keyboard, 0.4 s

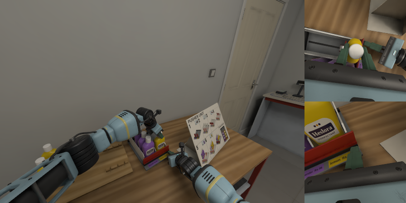R 115 584 536, -31 46 83, 94 1 34, 0. L 47 460 564, 42 86 30, 57 1 -82, 31. Base. Head 15 23. Camera 1410, 0 38 92, 100 0 0

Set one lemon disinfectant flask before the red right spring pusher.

L> z15
